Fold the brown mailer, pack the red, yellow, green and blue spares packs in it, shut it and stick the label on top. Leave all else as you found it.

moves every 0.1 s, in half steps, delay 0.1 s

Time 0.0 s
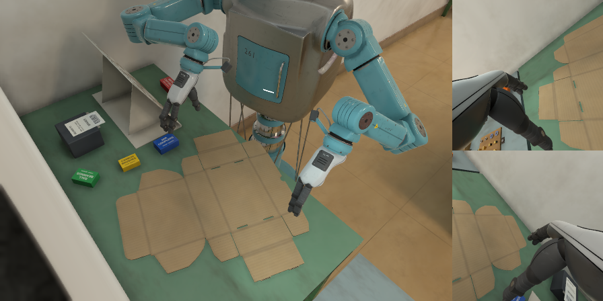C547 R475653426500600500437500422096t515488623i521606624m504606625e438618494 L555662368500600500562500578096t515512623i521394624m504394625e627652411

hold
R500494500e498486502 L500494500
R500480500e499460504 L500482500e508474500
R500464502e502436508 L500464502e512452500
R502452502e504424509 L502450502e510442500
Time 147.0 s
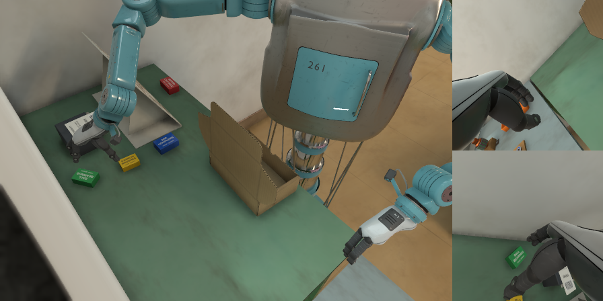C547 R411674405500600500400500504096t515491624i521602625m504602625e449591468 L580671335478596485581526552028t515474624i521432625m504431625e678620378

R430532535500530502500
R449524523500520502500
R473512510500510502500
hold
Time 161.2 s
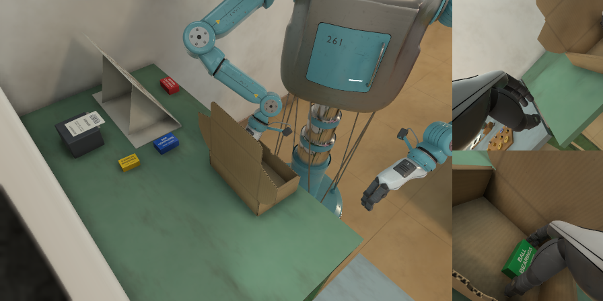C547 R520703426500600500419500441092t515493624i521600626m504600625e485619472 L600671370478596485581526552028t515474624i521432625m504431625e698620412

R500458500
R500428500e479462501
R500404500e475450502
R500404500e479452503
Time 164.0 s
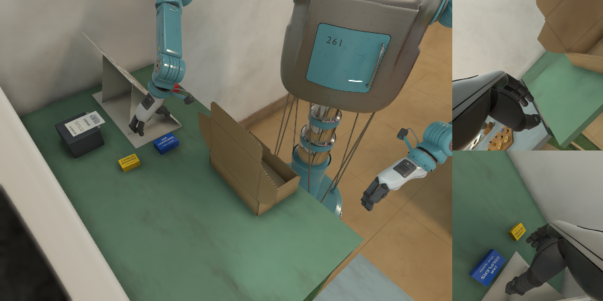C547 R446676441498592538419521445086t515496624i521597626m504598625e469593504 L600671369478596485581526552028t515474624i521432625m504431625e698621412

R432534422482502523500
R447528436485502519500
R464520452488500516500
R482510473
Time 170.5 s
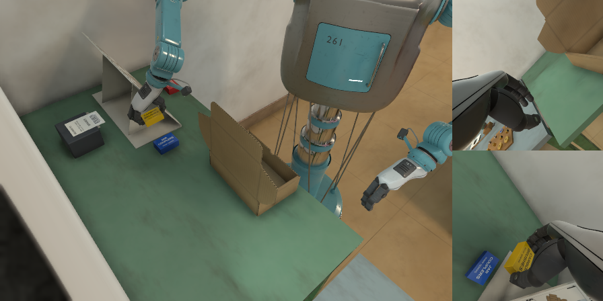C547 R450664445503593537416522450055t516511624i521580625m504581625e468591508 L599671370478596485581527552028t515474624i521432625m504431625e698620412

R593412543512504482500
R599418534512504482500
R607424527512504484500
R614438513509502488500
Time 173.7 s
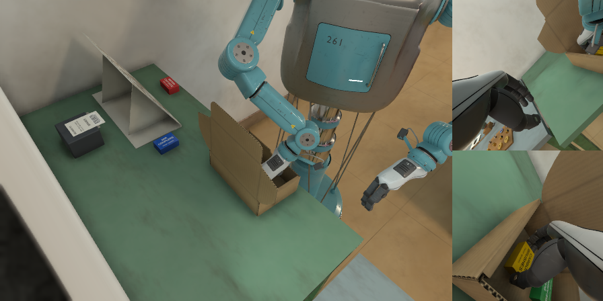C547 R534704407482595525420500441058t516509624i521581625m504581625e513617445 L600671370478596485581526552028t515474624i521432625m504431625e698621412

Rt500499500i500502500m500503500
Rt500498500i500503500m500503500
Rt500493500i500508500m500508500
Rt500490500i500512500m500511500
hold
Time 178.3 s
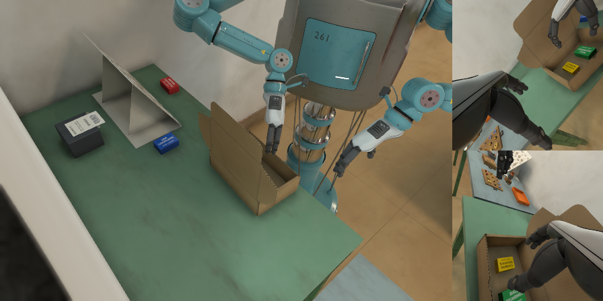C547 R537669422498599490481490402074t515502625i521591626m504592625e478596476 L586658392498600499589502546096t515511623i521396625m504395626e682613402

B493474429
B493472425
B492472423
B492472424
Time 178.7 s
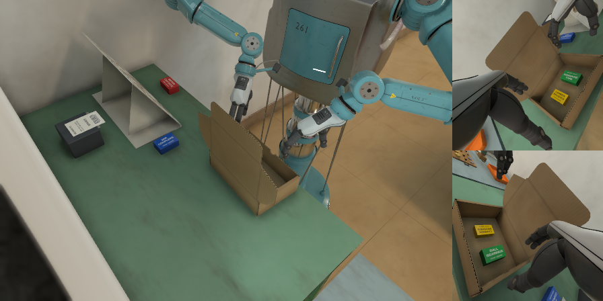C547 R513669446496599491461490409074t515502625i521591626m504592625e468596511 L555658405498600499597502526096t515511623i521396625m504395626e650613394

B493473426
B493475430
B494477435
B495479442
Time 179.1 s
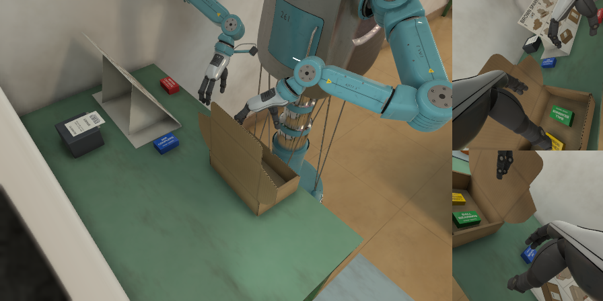C547 R494669475494599492441490420074t515502625i521591626m504592625e465596549 L525658427498600500600502503096t515511623i521396625m504395626e616613394

B496482450
B496485459
B497489469
B498493481
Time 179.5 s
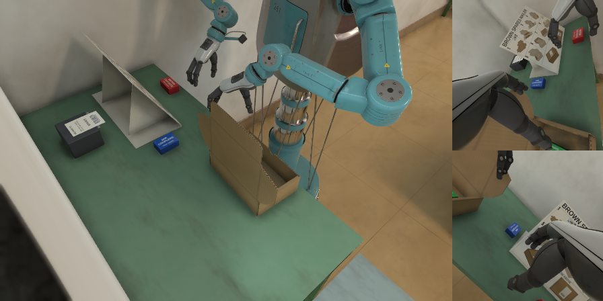C547 R485669498493599493429490430074t515502625i521591626m504592625e468596575 L508658445498600500599502487096t515511623i521396625m504395626e593613398

B500497492
hold
hold
hold
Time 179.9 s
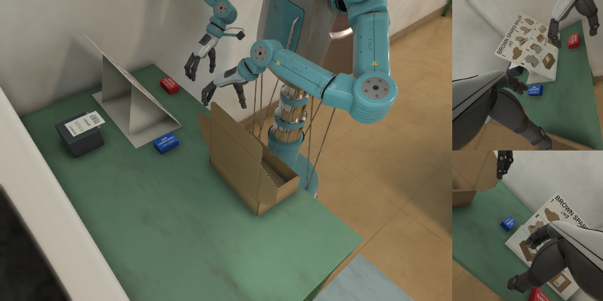C547 R484669503493599493426490433074t515502625i521591626m504592625e469596581 L505658449498600500599502484096t515511623i521396625m504395626e587613400

hold
hold
hold
E502500
E516504
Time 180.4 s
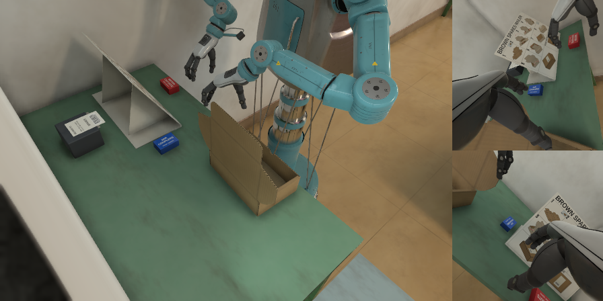C547 R484669503493599493427490433074t515502625i521591626m504592625e469596581 L505658449498600500599502484096t515511623i521396625m504395626e588613400

E543512
E577521
E605529
E622533
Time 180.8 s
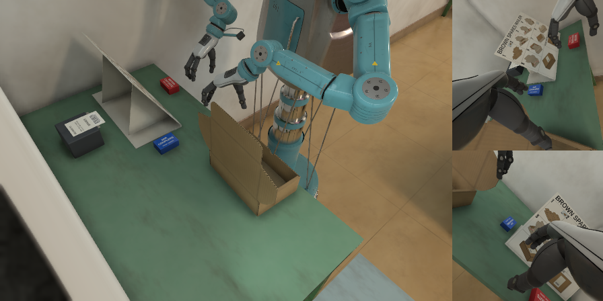C547 R484669503493599493427490433074t515502625i521591626m504592625e469596581 L505658449498600500599502484096t515511623i521396625m504395626e588613400

E622533
E607529
E576521
hold
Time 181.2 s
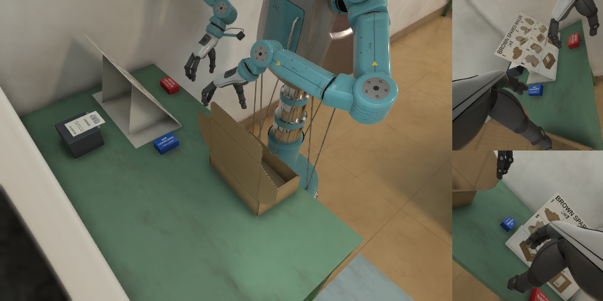C547 R484669503493599493427490433074t515502625i521591626m504592625e469596581 L505658449498600500599502484096t515511623i521396625m504395626e588613400

hold
hold
hold
hold
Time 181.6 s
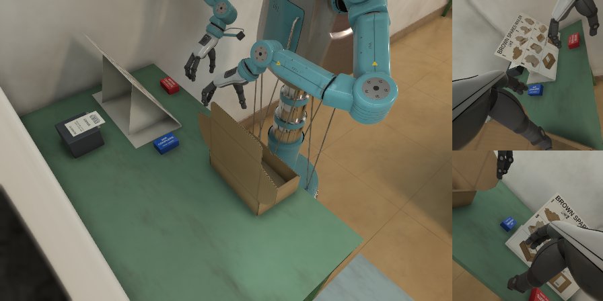C547 R484669503493599493427490433074t515502625i521591626m504592625e469596581 L505658449498600500599502484096t515511623i521396625m504395626e588613400

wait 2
R489506509505502505500 L482504514501490498500
R478514521510506509500 L459508528501478498500
R464522532515510512500 L432522527501466498500
R454526539517510513500 L412534517501458498500
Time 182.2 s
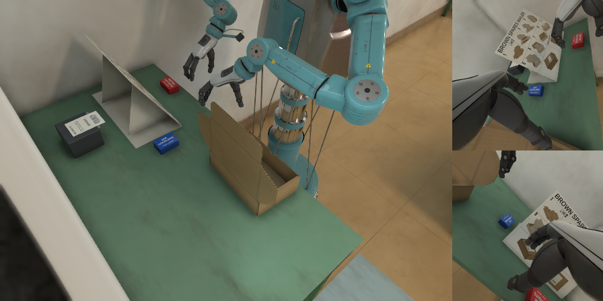C547 R482670505489599497426490434074t515502625i521591626m504592625e469597581 L501659452499600501600502491096t515511623i521396625m504395626e582616402

R447528543521510514500e499496502 L398544507501452498500
R437532547525510513500e498490499 L392550499498448499500
R435532547526510511500 L392552493498448499500
R435532547525510509500 L395552490498450499500
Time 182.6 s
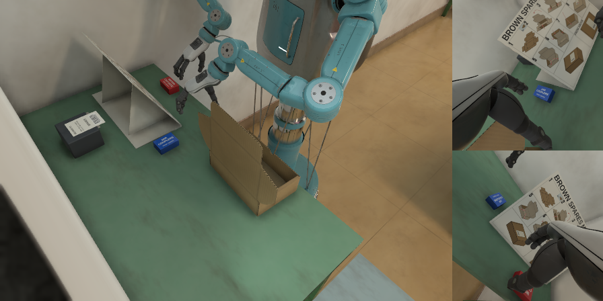C547 R470676515480597513422492438074t515502625i521591626m504592625e469596582 L481667454500600501597499525096t515511623i521396625m504395626e562626414

R441528542523508508500 L402548488499456502500e426510575
R449524536519506505500 L412544486499460504500e432500573
R462518525515504504500e503516511 L431536487497468503500
R472512519512504503500 L449528490498476501500
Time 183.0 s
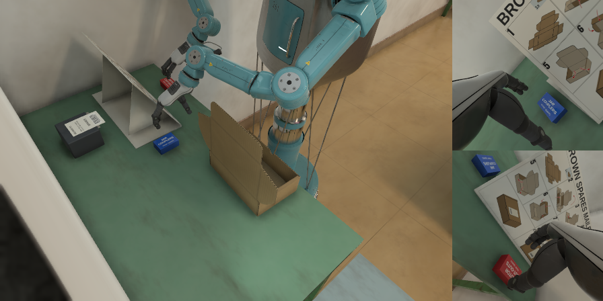C547 R458682525476592530418498442074t515502625i521591626m504592625e469596582 L460678452501600501584499555096t515511623i521396625m504395626e546628431

R485508510 L471516494499486502500
R495502503
hold
hold
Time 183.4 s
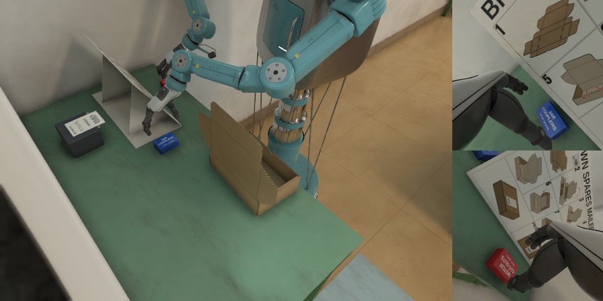C547 R454684527476590535417500444074t515502625i521591626m504592625e470599584 L453681451500600500577499564096t515511623i521396625m504395626e540627439

hold
R490526508500498500500 L501530498
R479554515 L501560498
R473570522500498500500 L500578500
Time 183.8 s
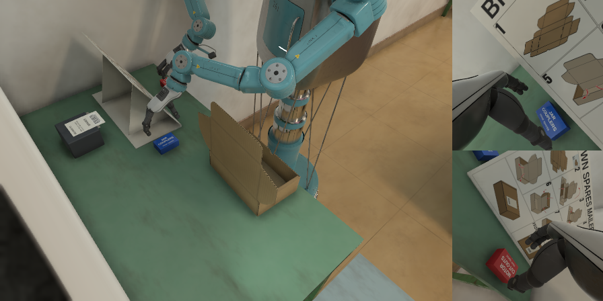C547 R453685528476591535418500443074t515502625i521591626m504592625e470600584 L453683451500600500577500564096t515511623i521396625m504395626e541628439

R475572522e513550520 L498578499
R481566524500498500500 L500572500
R486554521 L501560498
R491530512 L502534499
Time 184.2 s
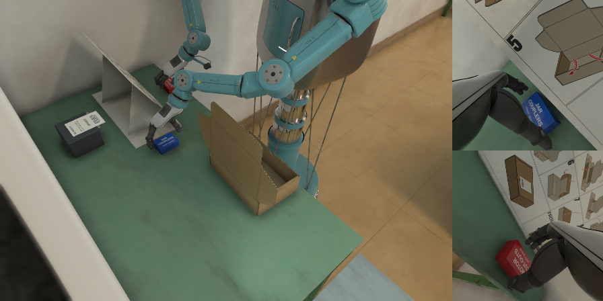C547 R448700533476590535418500442074t515502625i521591626m504592625e472609586 L453699451500600500577500564096t515511623i521396625m504395626e541633445

L502512501
hold
hold
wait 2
R501498498
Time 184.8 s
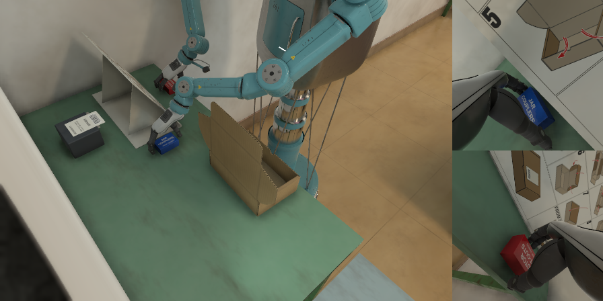C547 R447704534475590535419500442074t515502625i521591626m504592625e473612587 L453704451500600500577500564096t515511623i521396625m504395626e540634448

hold
R501500498
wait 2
Rt500504500i500496500m500495500 Lt500496501i500504501m500504500
hold
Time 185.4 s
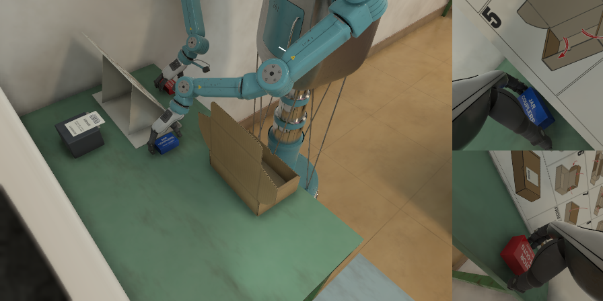C547 R447704534475590535419500442074t515502625i521591626m504592625e473612587 L453704451500600500577500564096t515511623i521396625m504395626e540634448

Rt500504500i500496500m500495500 Lt500494501i500503500m500504500
Rt500504500i500496500m500495500 Lt500495500i500499499m500504500
Rt500504500i500495500m500495500 Lt500496500m500504500
Rt500504500m500495500 Lt500496500i500495499m500504500
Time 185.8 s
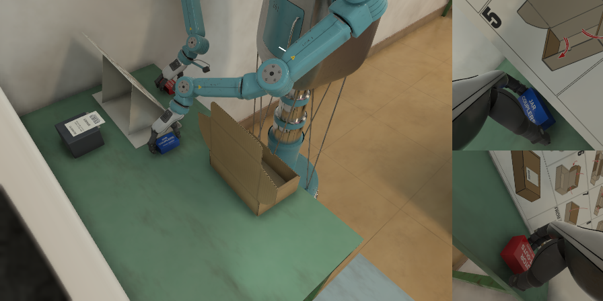C547 R447704534475590535419500442064t515507625i521586626m504586625e473612587 L453704451500600500577500564087t515504625i521404627m504400626e540634448

Rt500504500i500495500m500495500 Lt500496500i500491498m500504500
Rt500504500i500495500m500495500 Lt500496500m500505500
Rt500504500i500495500m500495500 Lt500496500m500505500
Rt500504500i500495500m500495500 Lt500496500m500505500
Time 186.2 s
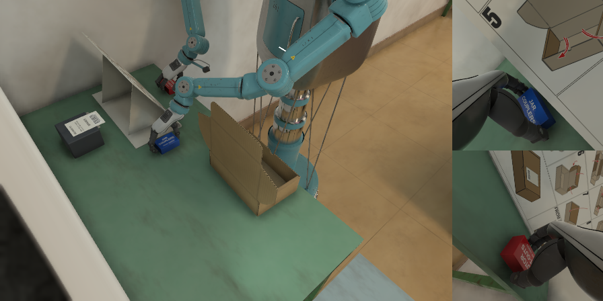C547 R447704534475590535419500442053t515512625i521580626m504579625e473612587 L453704451500600500577500564083t515499625i521398625m504405625e540634448

Rt500504500i500495500m500495500 Lt500496500m500505500
Rt500504500i500495500m500495500 Lt500499500m500505500
Rt500499500i500498500m500500499 Lt500497500i500505501m500501499
Rt500506499i500497499m500498499 Lt500491500i500509502m500502499
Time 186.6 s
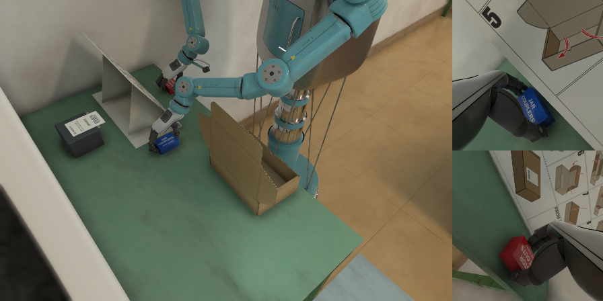C547 R447704534475590535419500442045t515514625i521575626m504575626e473612587 L453704451500600500577500564079t515497625i521396625m504409626e540634448

Rt501513499i500493499m500497499 Lt500484500i500512503m500504500
Rt501518497i500491498m500495499 Lm500506500
Rm500494499 Lt500486500i500507501m500510500
Rt501517497i499489498m500493499
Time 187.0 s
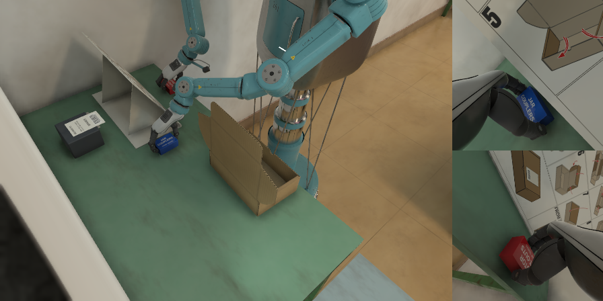C547 R447704534475590535419500442044t515516624i521574625m504575625e473612587 L454704451500600500577500564072t516493625i521405627m504408625e540634448

hold
Lt500486499i500504500
hold
hold
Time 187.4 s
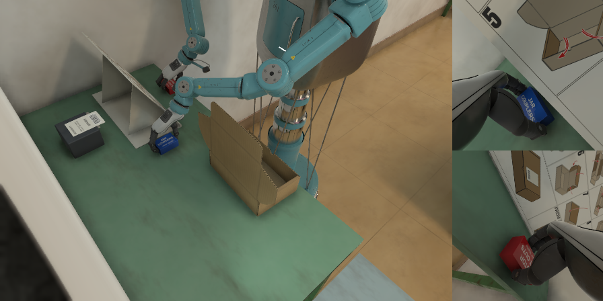C547 R447704534475590535419500442043t515516624i521574625m504574626e473612587 L453704451500600500577500564070t516493625i521407627m504409625e540634448

hold
hold
R500490500 L498492499
R500476500 L498476499
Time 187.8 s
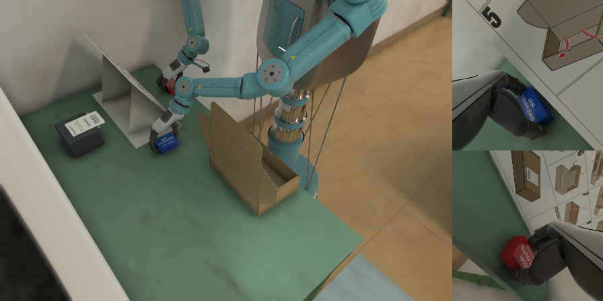C547 R447704534475590535419500442043t515516624i521574625m504574626e473612587 L454704451500600500577500564070t516493625i521407627m504409625e540634448

R498462499 L500462500
R500456500 L500456500
R500454500e493468511 L500454500e498484477
R500456500e493468511 L500454500t498486499
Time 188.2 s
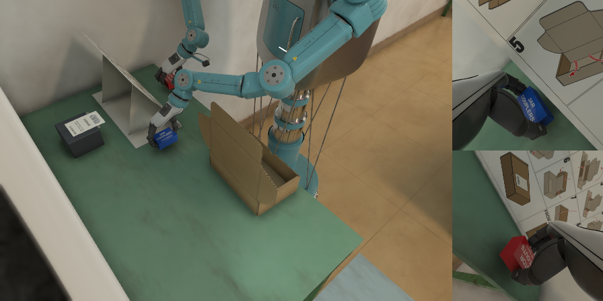C547 R447696534475591535419500442043t516516624i521574625m504574626e472608589 L453696451500600500577500564070t516493625i521407627m504409625e541633444

R499456502e495470511 L500454500
R500454500 L500456500
R500454500 L500454500
R500456500t499516497 L500456500
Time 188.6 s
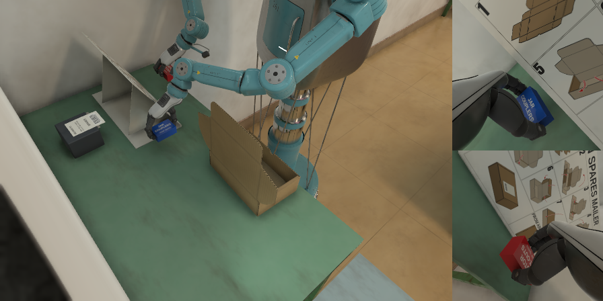C547 R447686534475590535419500442043t516516624i521574625m504574626e471601592 L453686451500600500577500564070t515493624i521407627m504408625e541629440

R500456500 L500456500
R500458500 L500458500
R500468500 L500468500
L500484500
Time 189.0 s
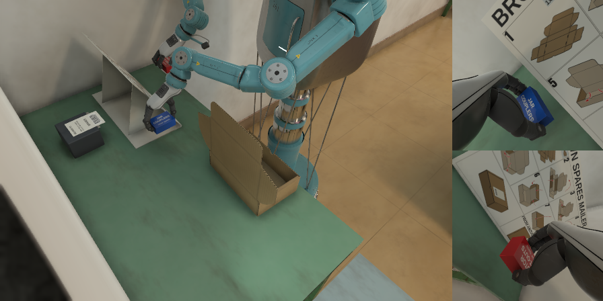C547 R447677534475590535419500442043t514516624i521574625m504574626e471597595 L453677451500600500577500564070t514493624i521407627m504408625e541627437

R500496500
Lt501486499
hold
L504498501
L523492508502506501500
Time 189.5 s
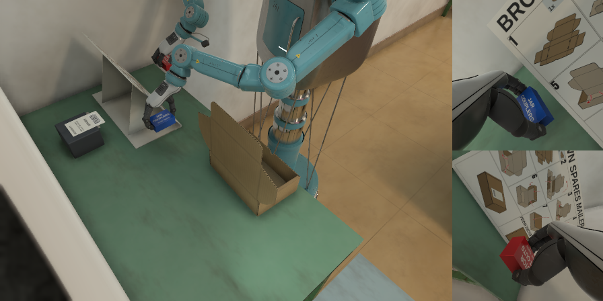C547 R447676534475590535419500442043t514516624i521574625m504574626e471596595 L453676451500600500577500564070t515493624i521407627m504408626e540626437

Rt502517497m500493498 L548482515503512503500
L577472523505518504500e556514441
Re499494498 L598464527507522504500e569510432
L612456529509522505500e577506432
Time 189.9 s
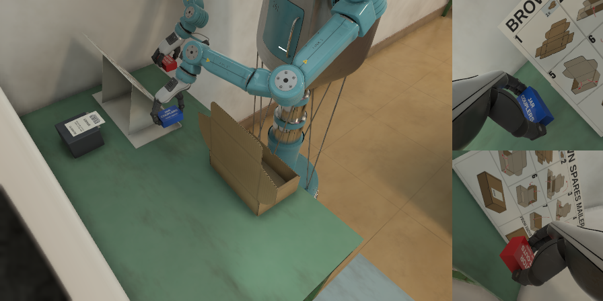C547 R447676534475590535419500442043t515516624i521574625m504574625e471596595 L462673454498600502582500558070t515493624i521407627m504408626e547629429

L620452525508520502500e579500439
L622450517506518502500e576492444
L617446505502512501500
L604448485497502497500
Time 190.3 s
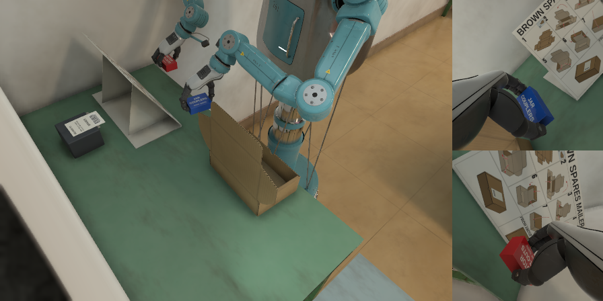C547 R447676534475590535419500442043t515516624i521574625m504574625e471595595 L487663458495600507589501545070t515493624i521407627m504408626e564629416

L586450466491492493500
L558462456489484493500
L531474457489482493500
L510486472493488494500
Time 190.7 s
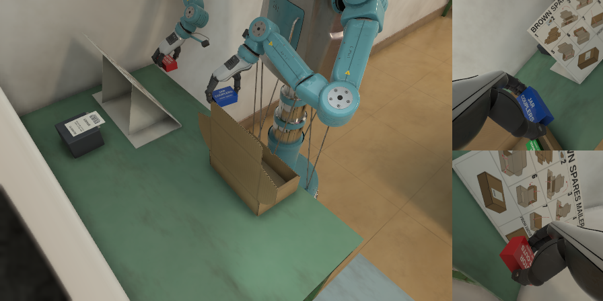C547 R447676534475590535419500442043t515516624i521574625m504574625e471595595 L505653452496600503588502548070t515493624i521407627m504408626e574624408

L503494490497496497500
hold
hold
hold
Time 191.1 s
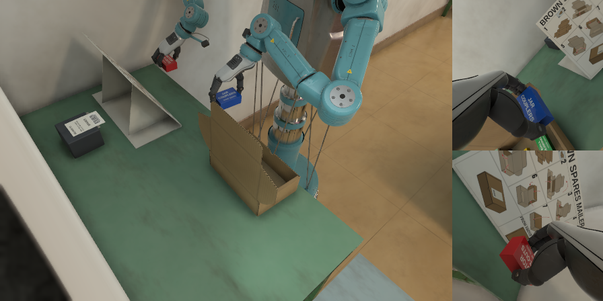C547 R447676534475590535419500442043t515516624i521574625m504574625e471595595 L506651449499600499585502553070t515493624i521407627m504408626e573623408

B500503502
B498513507
Rt500517497i500489498 B496527515
Lt499486499m501509499 B494540522
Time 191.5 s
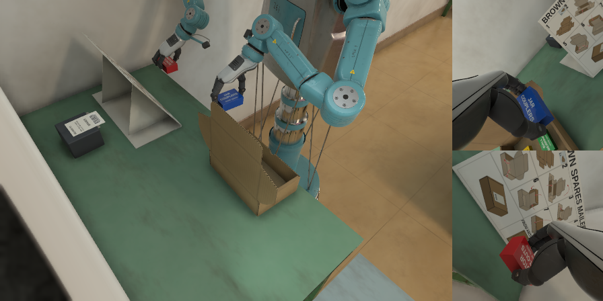C547 R449677530475591534419500441043t515516624i521574625m504574625e471595592 L509651445499600499584502554070t515493624i521407627m504408626e576623406

B492549528
B491555531
B491558533
B491558533
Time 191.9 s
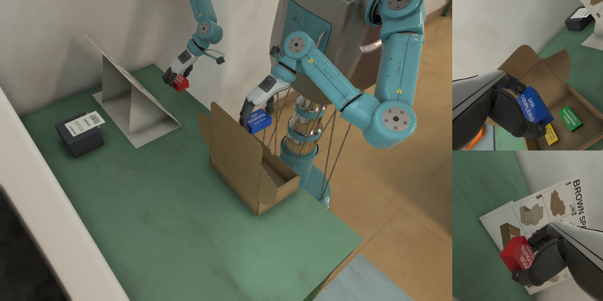C547 R463676499472590532425500434043t515516624i521574625m504574625e478595566 L530651420499600499579502561070t515493624i521407627m504408625e598623389

B491554530
B492546526
B494535520
B497523513
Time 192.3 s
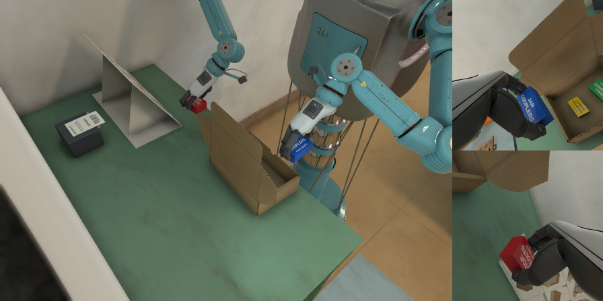C547 R480676470469590530431500428043t515516624i521574625m504574625e490595536 L554651397499600499573502568070t515493624i521407627m504408625e625623371

B499510506
hold
hold
hold
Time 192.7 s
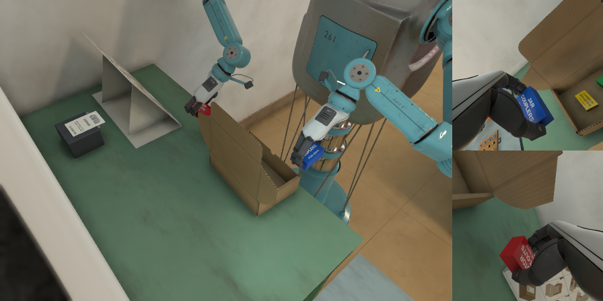C547 R482676465469590529432500426043t515516624i521574625m504574625e493595529 L558651394499600499572502569070t515493624i521407627m504408625e632623367

hold
hold
hold
Lt501486500i499503500
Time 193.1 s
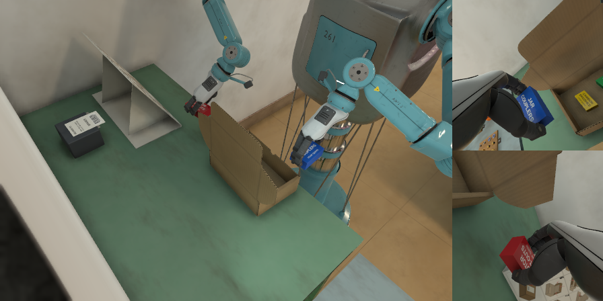C547 R482676465469590529432500426043t515516624i521574625m504574625e493595529 L558651394499600499572502569070t515493624i521407627m505408625e632623368

hold
hold
R521490490494498504500 L491492495505500496500
R544478480488494510500 L482484491509498491500
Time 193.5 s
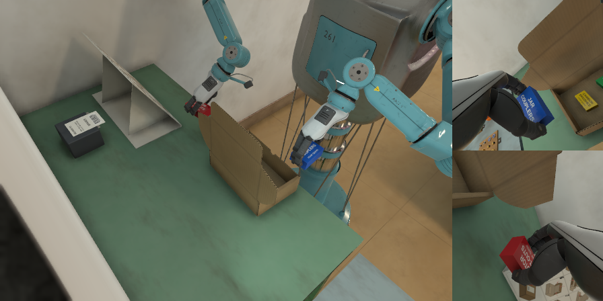C547 R483676465468590529432500426043t515516624i521574625m504574625e493595529 L558651394499600499572501569070t516493625i521407626m504408625e632623367

R567470467484492514500 L473476482512498490500
R579468455481494515500e505518451 L471472474514498489500
R590472443482496513500e513522419 L469466464514498489500
R594480431486500509500e524530397 L470464453512498490500
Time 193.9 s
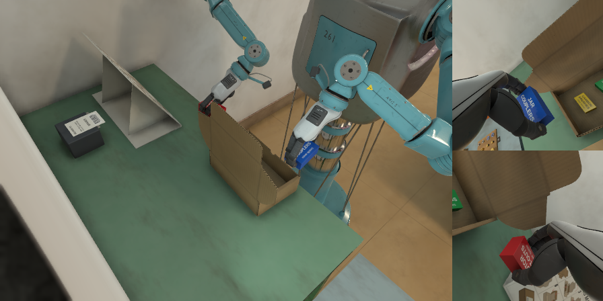C547 R497670456458590516437484424043t515516624i521574625m504574625e493598523 L552646390507599509571489570070t516493625i521407626m504408625e627620367

R589498420494508504500e537538384 L476466447505500496500
R577516412502514496500e554546382 L483470446
R564536407513522489500e564546389 L492478451495500504500t499487500
R549552410518526482500e572546400 L496484455493500505500
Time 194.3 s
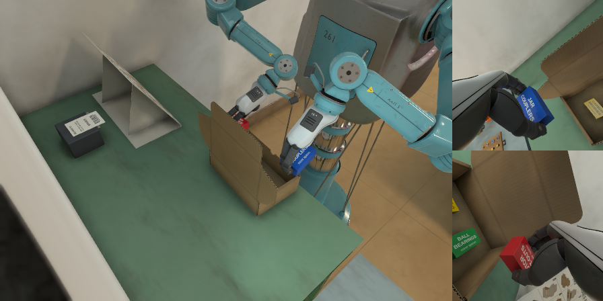C547 R514671439459590517432482429043t515516624i521574625m504574625e501605500 L548639379510599512570484569070t516493625i521407626m504408625e623615365

R531568426519524481500e568544425 L499488463491502504500
R516578447515520483500e560544450 L500490473493502505500
R505576473507510490500e545540474
R500568491502502496500e528534494 L502498496
